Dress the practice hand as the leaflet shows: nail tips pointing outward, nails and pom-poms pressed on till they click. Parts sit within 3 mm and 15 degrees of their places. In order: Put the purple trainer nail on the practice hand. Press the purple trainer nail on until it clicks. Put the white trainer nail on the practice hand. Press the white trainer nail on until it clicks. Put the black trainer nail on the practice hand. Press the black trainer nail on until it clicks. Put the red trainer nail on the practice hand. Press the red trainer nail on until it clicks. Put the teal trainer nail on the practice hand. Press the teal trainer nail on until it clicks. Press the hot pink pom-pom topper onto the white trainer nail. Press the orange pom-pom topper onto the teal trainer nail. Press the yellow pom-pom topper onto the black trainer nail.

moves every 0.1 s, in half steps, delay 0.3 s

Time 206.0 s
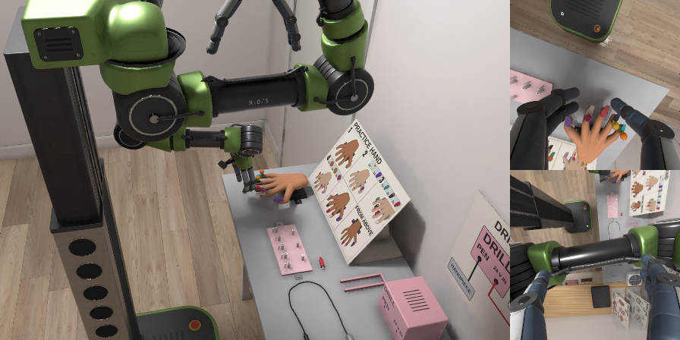C540 R502595453500600500598500520126t500425646i512574647m488574647e545620465 L500776562506600498455505589044t500531645i512470646m488470646e419707546

hold
hold
hold
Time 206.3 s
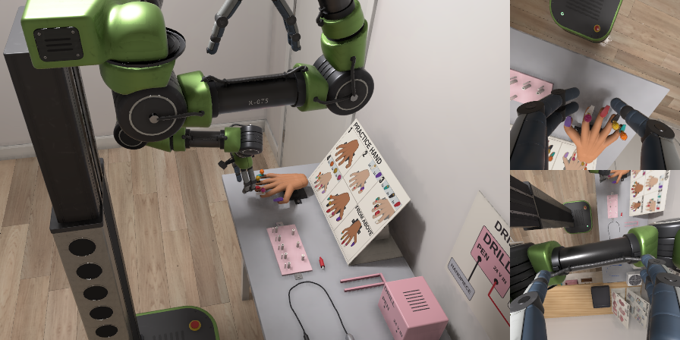C540 R502595453500600500598500520126t500425646i512574647m488574647e545620465 L500776562506600498455505589044t500531645i512470646m488470646e419707546

done
